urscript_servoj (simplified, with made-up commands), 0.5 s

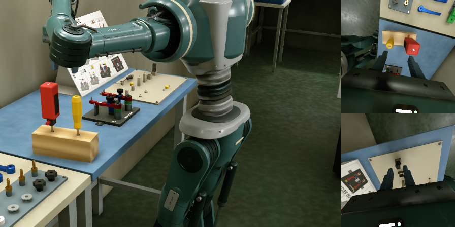R joints 72 62 -84 71 -95 78 -90, 501 -461 82, 1 1 -100, -99 -17 -1, 27. L joints 104 84 -87 131 -78 102 -32, 312 330 274, 0 0 -100, 99 17 0, 56. Torso joints 487. Base. Camera -663 1384 734, 46 -80 -39, -86 -52 4
right: servoj([1.2516, 1.0741, -1.4588, 1.2420, -1.6556, 1.3544, -1.5740])
right: rq_move(193)
left: servoj([1.8074, 1.4582, -1.5160, 2.2798, -1.3607, 1.7760, -0.5609])
left: rq_move(126)
set_torso([0.487])
set_base([0.000, 0.000, 0.0000])

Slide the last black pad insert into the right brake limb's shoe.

right: servoj([1.2339, 1.0666, -1.4622, 1.2291, -1.6598, 1.3312, -1.5773])
left: servoj([1.8074, 1.4574, -1.5161, 2.2795, -1.3607, 1.7761, -0.5605])
set_base([0.000, 0.000, 0.0001])
